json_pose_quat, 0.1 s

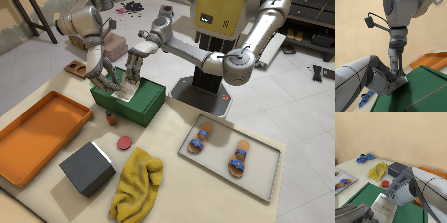R 725 -163 142, -9 52 -85, 99 17 0, 0, tips 17 44 134, 25 55 135, 6 54 135, -11 56 132. L 646 -153 136, 65 0 -76, -76 -1 -65, 0, tips 17 -43 134, 25 -55 135, 7 -55 134, -12 -50 131. Base. Camera 1038 203 619, -52 -26 -81, -47 88 2
{"right": {"position": [0.725, -0.163, 0.142], "rotation": [0.211, -0.619, -0.736, -0.177], "gripper": 0.000, "thumb": [0.017, 0.044, 0.134], "index": [0.025, 0.055, 0.135], "middle": [0.006, 0.054, 0.135], "ring": [-0.011, 0.056, 0.132]}, "left": {"position": [0.646, -0.153, 0.136], "rotation": [0.240, -0.668, 0.660, -0.246], "gripper": 0.000, "thumb": [0.017, -0.043, 0.134], "index": [0.025, -0.055, 0.135], "middle": [0.007, -0.055, 0.134], "ring": [-0.012, -0.050, 0.131]}, "base": [0.000, 0.000, 0.000]}

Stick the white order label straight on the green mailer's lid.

{"right": {"position": [0.725, -0.144, 0.132], "rotation": [0.211, -0.619, -0.735, -0.178], "thumb": [0.017, 0.048, 0.133], "index": [0.025, 0.053, 0.134], "middle": [0.006, 0.053, 0.134]}, "left": {"position": [0.646, -0.153, 0.131], "rotation": [0.239, -0.668, 0.660, -0.246], "thumb": [0.012, -0.054, 0.130], "index": [0.024, -0.050, 0.133], "middle": [0.007, -0.051, 0.132], "ring": [-0.012, -0.051, 0.131]}}
